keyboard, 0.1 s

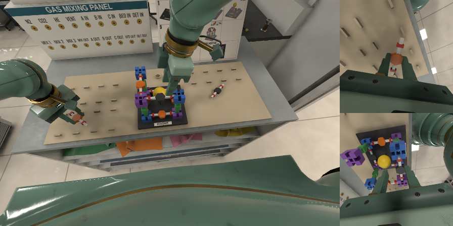R -6 306 261, -21 98 -2, 20 2 -98, 41. L -348 442 223, 0 100 1, -55 1 -84, 28. Base. Camera 1388, 0 88 48, 100 0 0

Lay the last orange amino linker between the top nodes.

R> d21 f5 w12 q3 l1 z3 L> d20 r15 w10 q3 x28
